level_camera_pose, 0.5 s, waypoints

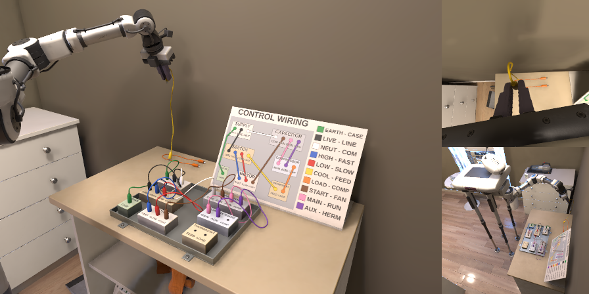R -207 203 1179, 19 86 47, 93 0 -37, 11. Base. Camera 560, 0 39 92, 100 -1 0
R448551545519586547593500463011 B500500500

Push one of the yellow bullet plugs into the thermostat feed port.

R449521544534577554585499447000
